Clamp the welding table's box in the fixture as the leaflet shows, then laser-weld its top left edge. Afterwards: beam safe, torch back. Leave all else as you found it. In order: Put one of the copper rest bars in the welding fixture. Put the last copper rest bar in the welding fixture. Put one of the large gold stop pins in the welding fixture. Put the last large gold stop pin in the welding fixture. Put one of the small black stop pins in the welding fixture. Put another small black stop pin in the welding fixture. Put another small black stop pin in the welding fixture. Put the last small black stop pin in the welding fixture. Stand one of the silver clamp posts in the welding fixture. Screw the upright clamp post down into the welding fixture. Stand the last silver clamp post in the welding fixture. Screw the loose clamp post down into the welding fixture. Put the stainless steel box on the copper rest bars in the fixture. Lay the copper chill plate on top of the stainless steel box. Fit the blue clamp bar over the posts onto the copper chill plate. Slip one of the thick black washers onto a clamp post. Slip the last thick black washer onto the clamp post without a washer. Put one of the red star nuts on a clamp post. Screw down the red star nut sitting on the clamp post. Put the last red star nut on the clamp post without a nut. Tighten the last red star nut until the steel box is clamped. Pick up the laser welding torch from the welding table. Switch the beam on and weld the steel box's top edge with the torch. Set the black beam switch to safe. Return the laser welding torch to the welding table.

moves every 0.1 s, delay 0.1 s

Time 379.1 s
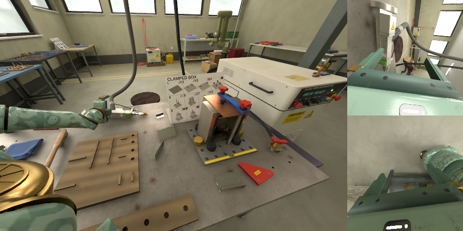C537 R618594193499600500415499448110e586498143 L401594395480529594511406531110e376540294 E533537

hold
hold
hold
hold
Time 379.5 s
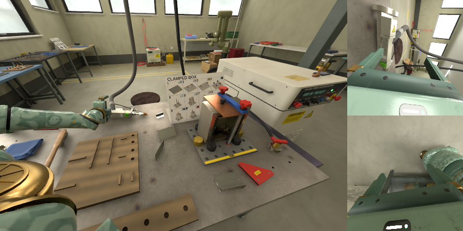C537 R618594193499600500415499448110e586498143 L401594396480529594511406531110e376540294 E533537

hold
hold
L501499500
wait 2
L498513505503500500500
L495526510506501500500
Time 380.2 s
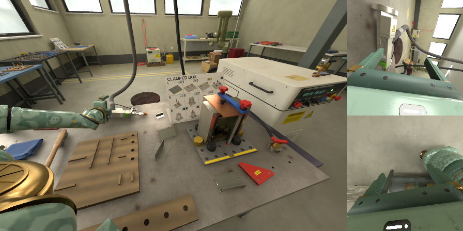C536 R618594193499600500415499448110e586498144 L401594396480528594511405531110e376541296 E533537

L494534514508501501500
L494534514508501501500
L496527513507501501500
L497518511505501501500
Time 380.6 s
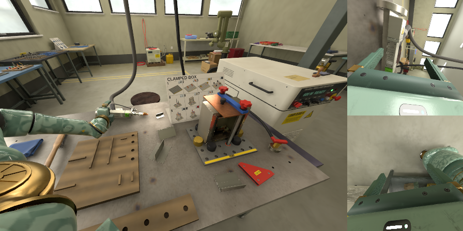C537 R618594193499600500415499448110e586498143 L399608402482517597512403520110e382549305 E533537

L498509507
L499503502
hold
hold
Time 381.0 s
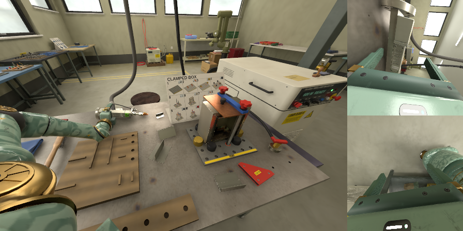C537 R618594193499600500415499448110e586498143 L398612404482514597513402516110e384551307 E533537

L500500500
L500502500
L500504500
L500505500
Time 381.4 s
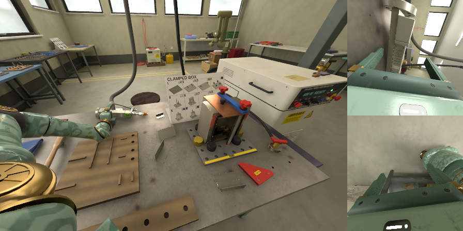C536 R618594193499600500415499448110e586498143 L398612404482514597513402517109e385552308 E533537

L500506500
L499509500
L499500500
hold
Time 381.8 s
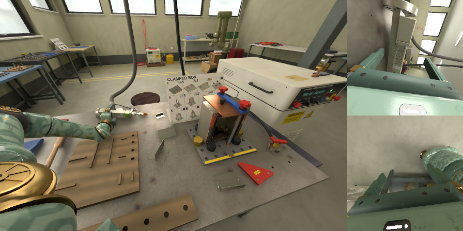C536 R618595193499600500415499448110e586498144 L398612405482514597513402516109e385552308 E533537

hold
hold
L500501500
hold
L499501501
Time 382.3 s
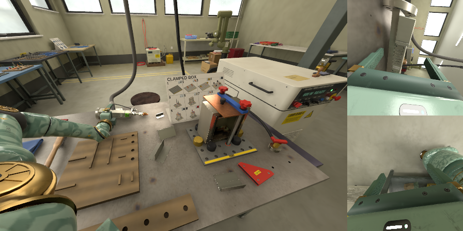C536 R618594193499600500415499448110e586498144 L398612405482514597513402517109e385552308 E533537

L499501505
L498500509501500501500
L498500511502500501500
L498500513504501500500
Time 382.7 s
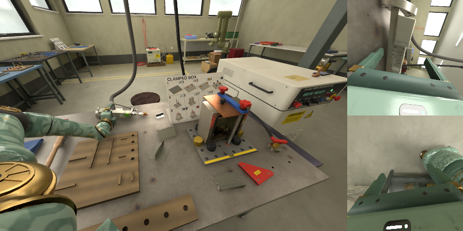C536 R618594193499600500415499448110e586498144 L398612407482513597514402516109e386553309 E533537

L497499516506501501500
L496499520507501501500
L496499524506501501500
L496500528505501501500
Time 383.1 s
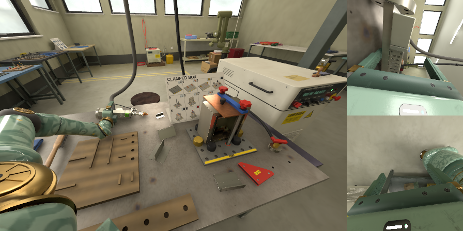C536 R618595193499600500415499448110e586498144 L396612415483505598515401508109e390558313 E533537

L495500532
L495500531502500500500
L496500526
L498500518
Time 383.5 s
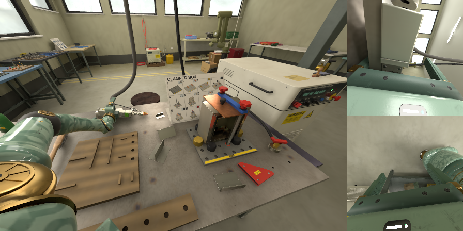C536 R618595193499600500415499448110e586498144 L394611427484502599515401505109e398564318 E533537

hold
hold
L499500502
hold
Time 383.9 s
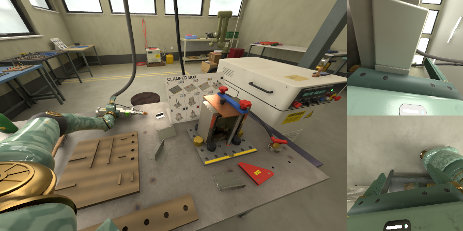C536 R618595193499600500415499448110e586498144 L394611429484503599515401505110e399564319 E533537

hold
L499496501501500500486
L499492501501500500460
L499490502502499500460
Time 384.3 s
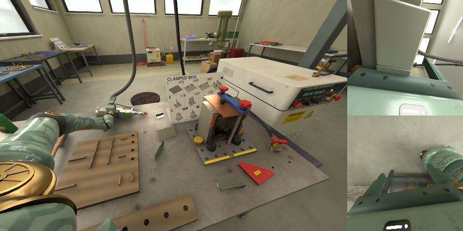C537 R618594193499600499415499448110e586498142 L395613428485504599515401506074e399564318 E533537

L498484500503499501460
L500489498502500501460
L498491499501499500460
L498492500500499500490
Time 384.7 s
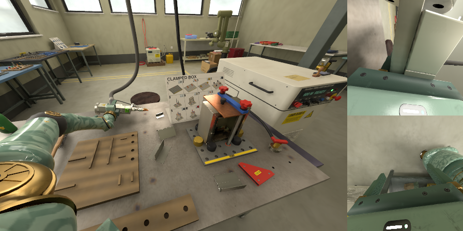C537 R618594193499600499415499448110e586498143 L395611429484502599515401504048e399564318 E533537

L499492499500500500490
L500492498501500500490
hold
hold
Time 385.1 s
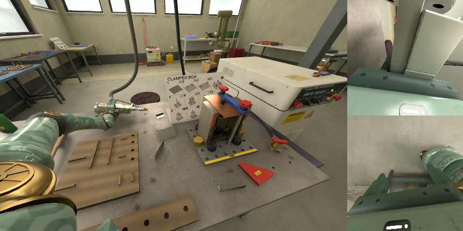C537 R618594193499600499415499448110e586498143 L394610429484501599515401504048e399564318 E533537

hold
hold
hold
hold
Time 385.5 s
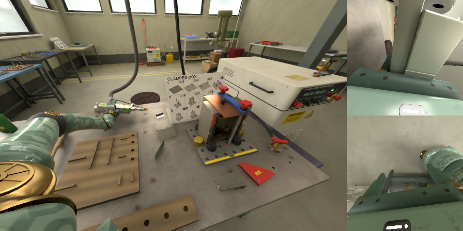C537 R618594193499600499415499448110e586498143 L394610429484501599515401504048e399564318 E533537

L501481498
L504468498500501501500
L512462498500506502500
L523462498500512502500
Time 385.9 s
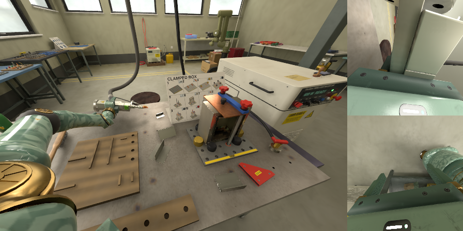C537 R618594193499600499415499448110e586498143 L397602429487502599516401504048e395559316 E533537

L530462498500515503500
L532462496501516505500
L533462494502516507500
L532460492502515507500
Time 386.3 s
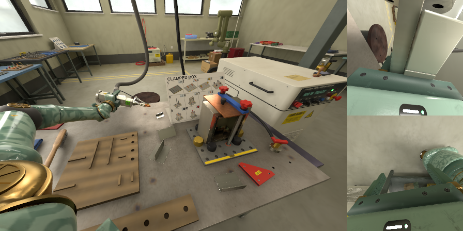C537 R618594193499600499415499448110e586498143 L409589428510502599524403500048e389552311 E533537

L531458491503514508500
L530457490504514510500
L528455489505513511500
L525454489505512511500
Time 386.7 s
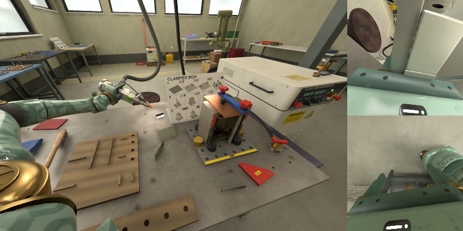C537 R618594193499600499415499448110e586498143 L421574424529502596537408490048e384547307 E533537

L522452489505510512500
L519451489506509513500
L514454491506507511500
L509458493505505509500
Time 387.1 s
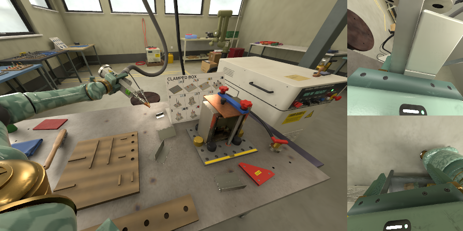C537 R618594193499600499415499448110e586498143 L428558421541503591552417480048e381544303 E533537

L507460494505504508500
Re501500500 L503466496504502507500e499502498
Re500501501 L502473497503502504500e500504500
L501477497503502503500
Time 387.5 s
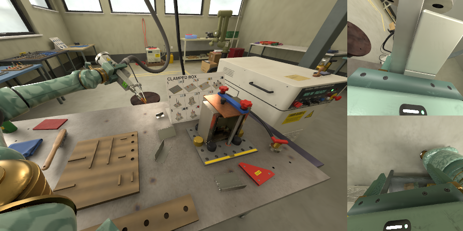C537 R618594193499600499415499448110e586498143 L429546420543505590559424475048e381544302 E533537

L501478497503502502500
L500478496503501502500
L500478497503501503500
L498472497503501503500
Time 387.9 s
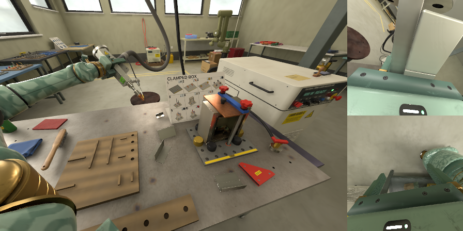C537 R618594193499600499415499448110e586497143 L428540420545504589562427472048e381544302 E533537

L495458498503502502500
L492449498504503501500
L493449496505504499500
L495461496504503498500
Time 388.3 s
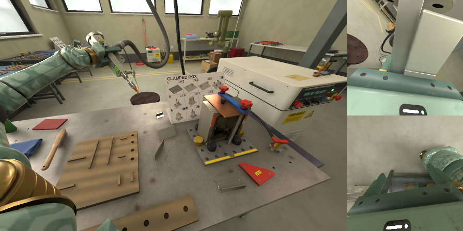C537 R618594193499600499415499448110e586498143 L425524420548503587563429468048e382543304 E533537

L498477497
L500489497502501499500
hold
hold
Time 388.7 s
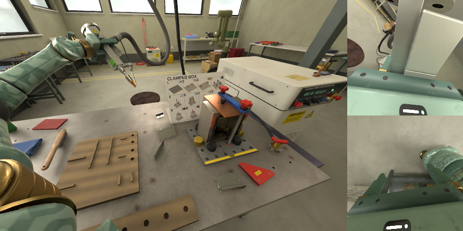C537 R618594193499600499415499448110e586497143 L424520420549501587561429466048e383542304 E533537

hold
hold
L502493497 B501498501
B503494504
B506489507
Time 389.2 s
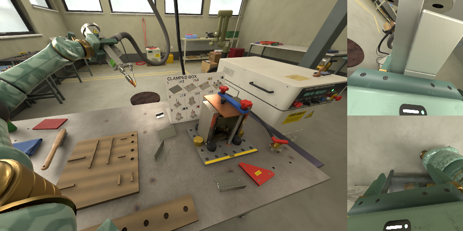C537 R618594193500600499415499448110e586498143 L425520420550501587561429466048e383542305 E533537

B508484510
B511479513
B513474516
B516469519
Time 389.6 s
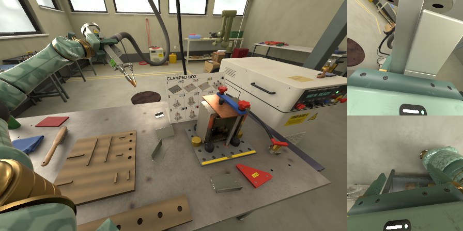C537 R618594193500600499415499448110e586497143 L424520420549501587561429466048e383542305 E533537

B519465522
B521461524
B523457526
B525453529
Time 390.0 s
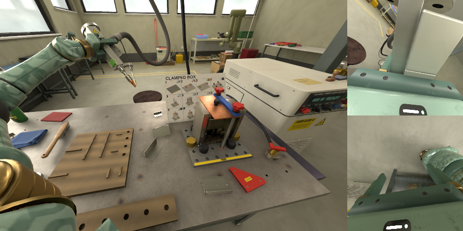C537 R618594193500600499415499448110e586497143 L425520420550501587561429466048e383542305 E533537

B526451531
B528447533
L501494497501501500500 B530444535
B532442536
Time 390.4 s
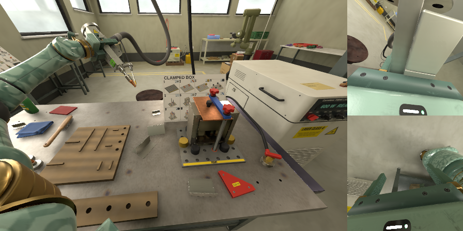C537 R618594193500600499415499448110e586498143 L424520420550501587561429465048e383542305 E533537

B533441537
B534438539
B534436540
B535435541
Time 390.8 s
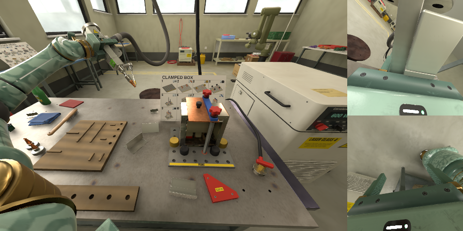C537 R618594193500600499415499448110e586497143 L424520420550501587561429465048e383542305 E533537

B536435541
B536436540
B536435540
B535435541
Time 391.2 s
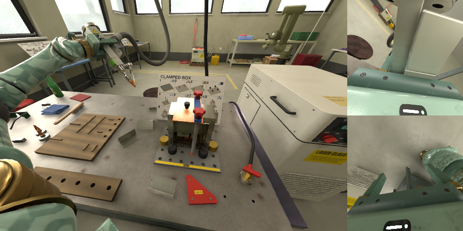C537 R618594193500600499415499448110e586497143 L424520420550501587561429465048e383542305 E533537

B534437540
B535437539
B533439538
B532441537
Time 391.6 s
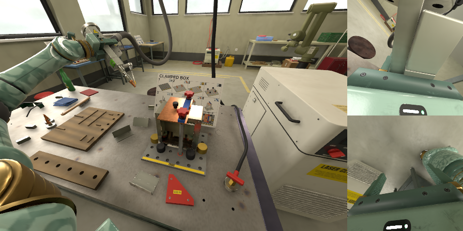C537 R618594193499600499415499448110e586497143 L424520420550501587561429465048e383542305 E533537

B531443535
B529446533
B527449532
B526453530
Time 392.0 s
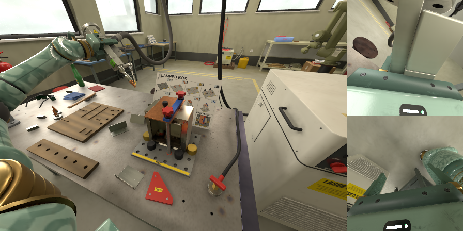C537 R618594193499600499415499448110e585497143 L424520420550501587561429465048e383542305 E533537

B524456527
B521459525
B519463523
B517468520
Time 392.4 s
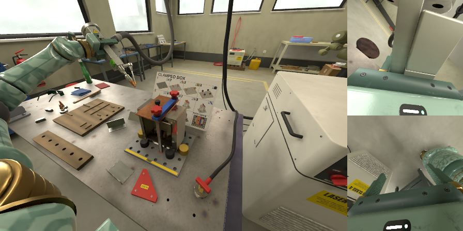C537 R618594193499600499415499448110e585498143 L424520420550501587561429465048e383542305 E533537

B514473517
B512477514
B510482511
B507487508
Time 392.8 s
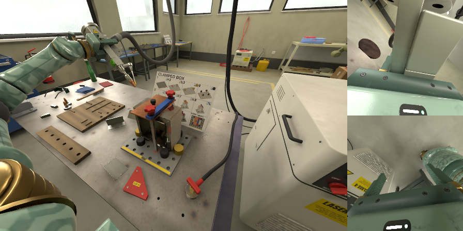C537 R618594193499600499415499448110e585497143 L424520420550501587561429465048e383542305 E533537

B504491505
hold
L500493496
hold
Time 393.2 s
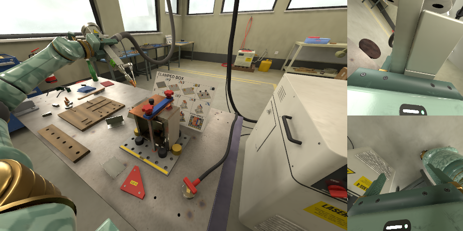C537 R618594193499600499415499448110e586498143 L424520420550501587561429465048e383542305 E533537

hold
hold
L501494497 E498499
E481496
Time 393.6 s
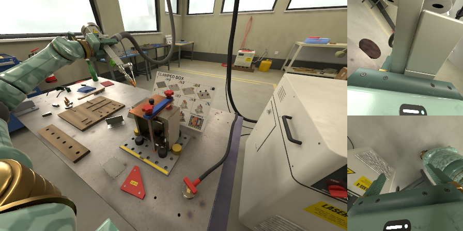C537 R618594193499600499415499447110e586498143 L424520420550501587561429465048e383542305 E533537

E453489
E425483
E412479
E423482
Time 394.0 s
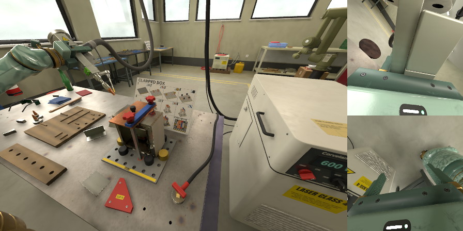C533 R623595223500600499430499428110e604499166 L380521396527501596568429481048e368544274 E519534

E450488
hold
hold
hold
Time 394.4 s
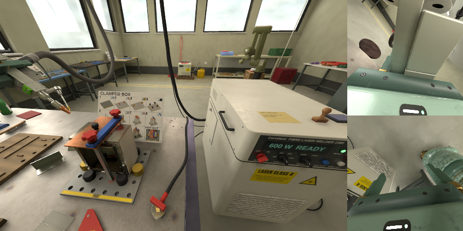C531 R622596244500600499444499417110e613500185 L353522373510501599570429493048e362544251 E509531

hold
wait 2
R505490510507502502460 L505497499
R508479523514504503460 L508501501
R510470532522506506460 L510503502500501500500
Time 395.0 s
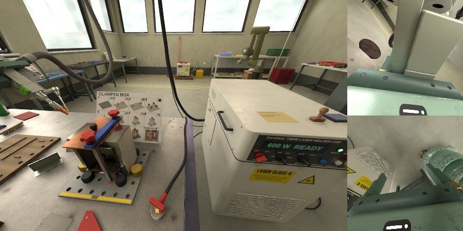C531 R623593248498600506442504418077e613501182 L353523373510500600570429494048e362545250 E509531

R510464536528507509464 L510503502500502501500
R508457539531507513500 L510502502
R505453539531507517500 L509502502
R499455537529507522500 L509502502500501500500
